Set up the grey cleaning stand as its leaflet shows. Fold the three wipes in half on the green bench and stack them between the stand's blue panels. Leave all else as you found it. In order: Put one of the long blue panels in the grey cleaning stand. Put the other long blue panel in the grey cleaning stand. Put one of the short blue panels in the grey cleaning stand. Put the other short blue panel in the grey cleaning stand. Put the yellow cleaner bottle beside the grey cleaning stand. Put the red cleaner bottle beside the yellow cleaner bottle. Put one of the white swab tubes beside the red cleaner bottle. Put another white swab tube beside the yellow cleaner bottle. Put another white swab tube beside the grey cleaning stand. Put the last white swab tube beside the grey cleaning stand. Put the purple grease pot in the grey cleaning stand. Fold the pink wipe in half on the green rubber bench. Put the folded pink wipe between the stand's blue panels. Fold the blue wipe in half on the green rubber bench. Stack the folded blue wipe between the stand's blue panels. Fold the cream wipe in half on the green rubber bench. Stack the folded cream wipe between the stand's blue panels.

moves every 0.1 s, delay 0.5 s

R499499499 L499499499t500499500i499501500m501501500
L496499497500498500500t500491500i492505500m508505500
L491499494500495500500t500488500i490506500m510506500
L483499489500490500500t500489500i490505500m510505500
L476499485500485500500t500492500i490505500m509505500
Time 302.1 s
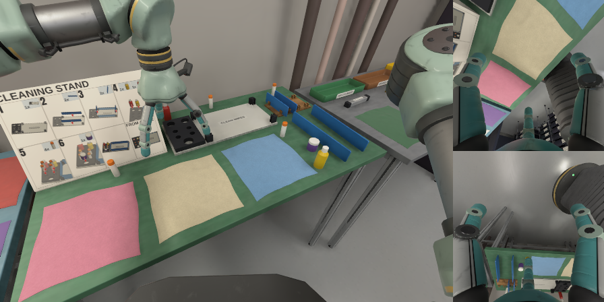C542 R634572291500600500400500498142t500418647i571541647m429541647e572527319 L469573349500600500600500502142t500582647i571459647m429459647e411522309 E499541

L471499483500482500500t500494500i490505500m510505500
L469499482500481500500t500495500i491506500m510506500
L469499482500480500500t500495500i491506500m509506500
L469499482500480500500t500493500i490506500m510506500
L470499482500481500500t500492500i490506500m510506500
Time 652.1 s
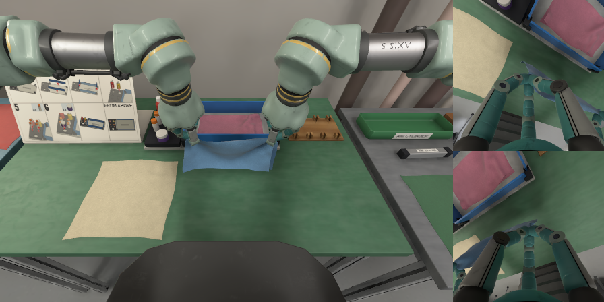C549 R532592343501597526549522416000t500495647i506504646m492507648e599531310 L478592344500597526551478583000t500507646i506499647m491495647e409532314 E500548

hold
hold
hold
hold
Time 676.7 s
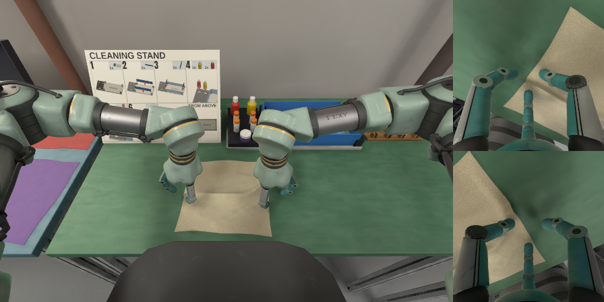C549 R533630325512599500549494413052t500466646i529517647m471517646e593553317 L471630328488599500551506586042t500529647i525486646m475485647e411556318 E500548

Rm500500501
hold
Lt500501500m500501500
hold
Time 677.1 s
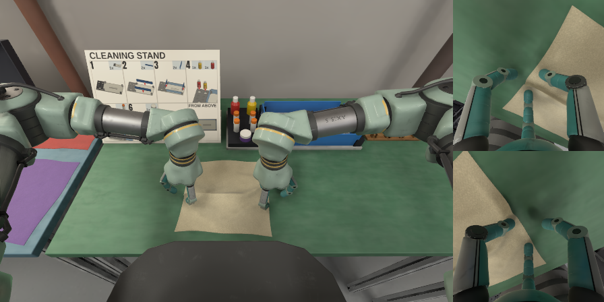C549 R533631325512599500549494413052t500466646i529517647m471517646e593554317 L471631328488599500551506586042t500529647i525486646m475485647e411556318 E500548

R500499499m499500500
R500497499
R500494500
R499493501
R498493503
R497497503
R497500504
R498503502
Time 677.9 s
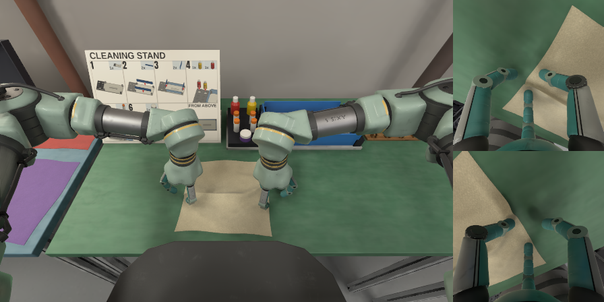C549 R533630325512599500549494413052t500466646i529517647m471517646e593553317 L471631328488599500551506586042t500529646i525486646m475485647e411556318 E500548

R499504501
R500504499 Lt500501500
R500503499
hold
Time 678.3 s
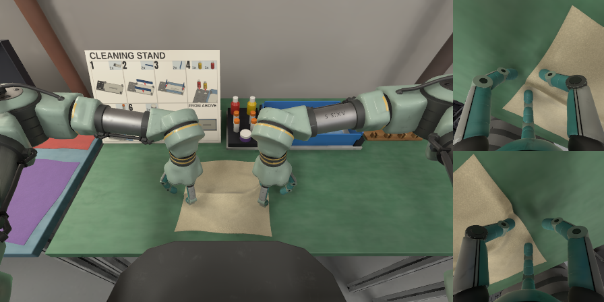C549 R532629326512599500549494413052t500466646i529517647m471517646e592552317 L471631328488599500551506586042t500529646i525486646m475485647e411556318 E500548

hold
Lt500501501
Rt500504500i496497500m504498500 Lt500496501i496502501m504503500
R499500499 L501500498t500496500i496502500
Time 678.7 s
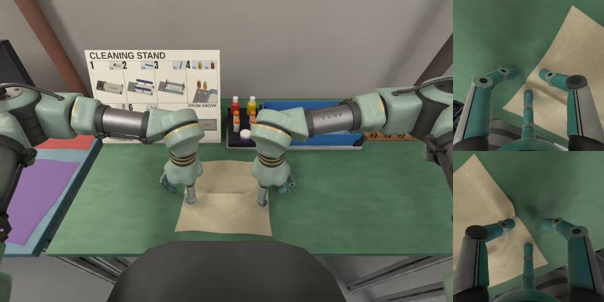C549 R532631326512599500549494413052t500466646i529517647m471517646e592553317 L471631328488599500551506586042t500529646i525486646m475485647e411556318 E500548

Rt500504500i496498500 L501501497t500498499i498501499m502502499
R498500499i497499499 Lt500491497i491505496m510506496
R499500500t500507498i490494497m511493497 L501501497t500486495i485509493m516509493
Rt500513496i483490493m518489493 Lt500484494i483510492m518510491
R500500500t500513496i484490493m517489493 Lt500492497i490506496m510505496
Rt500495502i507504503m494503503 Lt500510504i511493506m488493506
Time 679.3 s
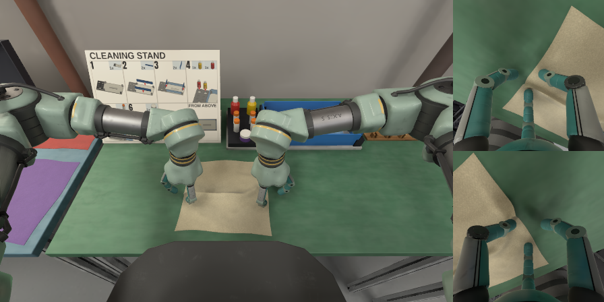C549 R532631326512599500549494413046t500470646i526515647m472516646e591554318 L472631328488599501551506586036t500527647i522487647m478487647e411557318 E500548

Lt500514506i515490507m484490507
Rm488507505
Rt500496501 Li505497502m494496502
Rt500497501m495503501 Lt500506502m497498501
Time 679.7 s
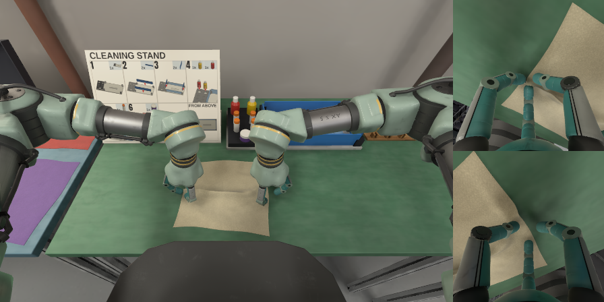C549 R531631326512599500549494413020t500479644i514508642m485509642e591554317 L472632327488599500551506586005t500513642i509495640m492496640e412557318 E500548

Rt500497501 L500499500m497498501
Rt500496501m495503501
R500499499 Lt500506501
Rm495503502 Lt500505501m498499501
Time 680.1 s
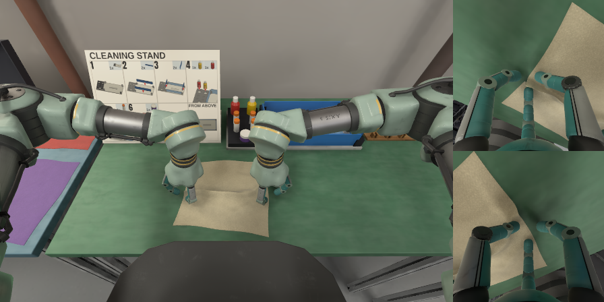C549 R531631327512599500549494413037t500473646i524514647m478513646e591554318 L472631327488599500551506586032t500522646i523487647m479488646e412557318 E500548

hold
Rt500496502 Lm499499501
Rt500499501
Lm499500501
Rt500499500 Lt500506501i503499499m495498500
L500498499499500500500t500511501i506497499m491495500
